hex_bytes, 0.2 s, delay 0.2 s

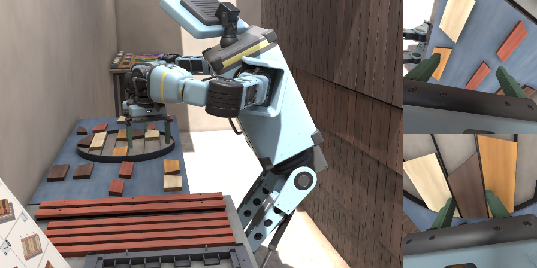R -280 544 2043, 0 100 0, -100 0 -8, 61. L -176 451 1531, 0 100 0, -94 0 -34, 110. Base. Camera 583, 0 27 96, 100 2 0

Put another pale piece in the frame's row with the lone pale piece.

7837F1770800800800593800800800800800800000800800800
